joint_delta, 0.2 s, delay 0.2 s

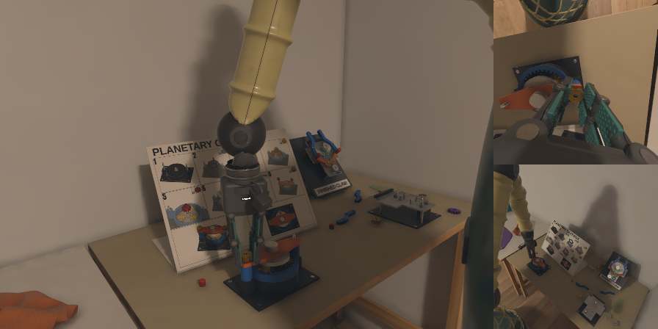R joints 144 -3 14 129 -21 -17 78, 555 -108 96, 1 0 -100, 71 71 0, 22. Torso joints 569. Base. Camera 198 386 431, 56 -79 -26, -82 -57 -3

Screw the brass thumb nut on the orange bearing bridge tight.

R504485493501552505554478 B500500500
